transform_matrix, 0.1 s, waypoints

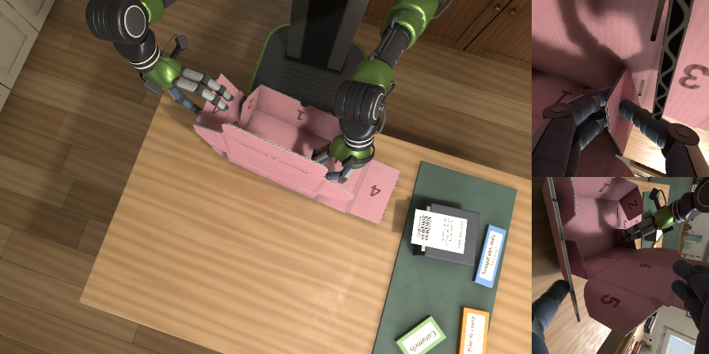R 523 -144 185, 15 84 -52, -4 54 84, 108, tips 0 -63 145, 12 62 147, -12 62 147. L 559 120 51, 42 -37 -83, 17 93 -33, 0, tips 0 7 143, 12 -10 147, -12 -5 146. Base. Camera 767 58 933, -18 -6 -98, -31 95 0
right matrix: -0.987 -0.039 0.154 0.523 0.110 0.536 0.837 -0.144 -0.115 0.844 -0.524 0.185; gripper: 0.108; thumb: 0.000 -0.063 0.145; index: 0.012 0.062 0.147; middle: -0.012 0.062 0.147
left matrix: -0.893 0.169 0.417 0.559 0.003 0.929 -0.369 0.120 -0.450 -0.329 -0.830 0.051; gripper: 0.000; thumb: 0.000 0.007 0.143; index: 0.012 -0.010 0.147; middle: -0.012 -0.005 0.146
base: 0.000 0.000 0.000

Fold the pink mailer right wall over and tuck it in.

right matrix: -0.990 -0.040 0.137 0.529 0.094 0.536 0.839 -0.083 -0.107 0.843 -0.527 0.199; thumb: 0.000 -0.062 0.145; index: 0.012 0.061 0.147
left matrix: -0.898 0.172 0.404 0.558 0.008 0.926 -0.377 0.120 -0.439 -0.336 -0.834 0.046; thumb: 0.000 -0.014 0.132; index: 0.012 0.010 0.136; middle: -0.012 0.018 0.132
base: 0.000 0.000 0.001
